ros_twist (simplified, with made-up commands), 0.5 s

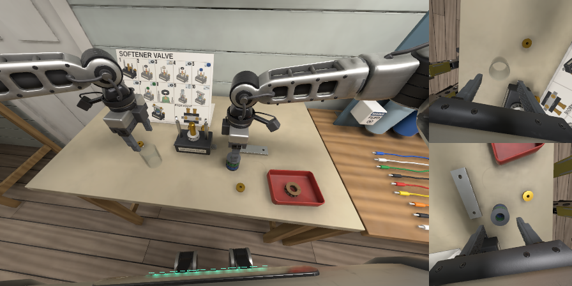R 399 -83 103, -1 0 -100, -99 17 0, 68. L 431 210 140, 0 0 -100, 99 -16 0, 76. Base. Head -3 50. Camera 117 -3 475, 64 -3 -77, -5 -100 0

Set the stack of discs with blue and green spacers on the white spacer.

right_twist: {linear: {x: 0.000, y: 0.000, z: -0.005}, angular: {x: 0.00, y: 0.00, z: 0.02}}
right_gripper: {position: 0.068}
left_twist: {linear: {x: -0.004, y: 0.005, z: -0.042}, angular: {x: 0.00, y: 0.00, z: 0.00}}
left_gripper: {position: 0.076}
cmd_vel: {linear: {x: 0.000, y: 0.000}, angular: {z: 0.000}}
head: {pan: 0.00, tilt: 0.00}
